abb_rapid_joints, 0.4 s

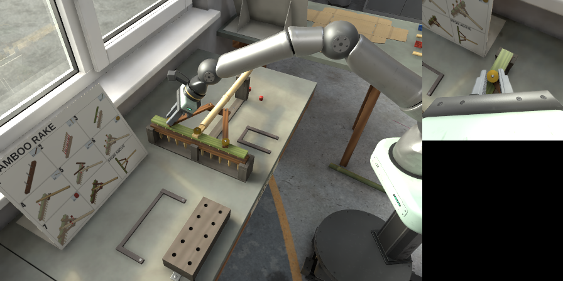R joints 28 55 21 63 -8 28 -15, 811 -203 135, 61 0 -80, 0 -100 0, 23. Torso joints 476. Camera 743 625 878, -6 -69 -72, -100 8 0
MoveAbsJ [28.0,55.4,20.5,62.7,-8.5,28.4,-14.9], vmax, fine, tool0;
g_MoveTo 23.1;
Set_torso [475.5];

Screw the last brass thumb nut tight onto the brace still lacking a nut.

MoveAbsJ [2.0,57.0,-17.1,58.7,-8.1,34.0,38.1], vmax, fine, tool0;
g_MoveTo 0.2;
